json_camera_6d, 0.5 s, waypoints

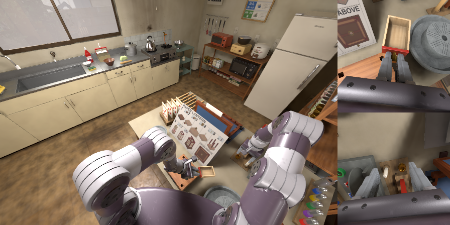R 475 273 771, 1 70 71, -63 -55 55, 65. L 164 356 733, 70 46 54, 8 71 -70, 14. Base. Camera 1672, 0 -70 -71
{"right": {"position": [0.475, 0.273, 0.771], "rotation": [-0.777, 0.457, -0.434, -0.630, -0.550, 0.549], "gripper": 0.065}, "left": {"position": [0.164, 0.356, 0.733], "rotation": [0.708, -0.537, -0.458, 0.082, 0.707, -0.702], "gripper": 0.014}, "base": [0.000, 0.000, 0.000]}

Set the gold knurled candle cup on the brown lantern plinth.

{"right": {"position": [0.514, 0.223, 0.812], "rotation": [-0.768, 0.464, -0.441, -0.640, -0.543, 0.543], "gripper": 0.065}, "left": {"position": [0.164, 0.356, 0.733], "rotation": [0.708, -0.537, -0.459, 0.082, 0.707, -0.702], "gripper": 0.000}, "base": [0.000, 0.000, 0.000]}
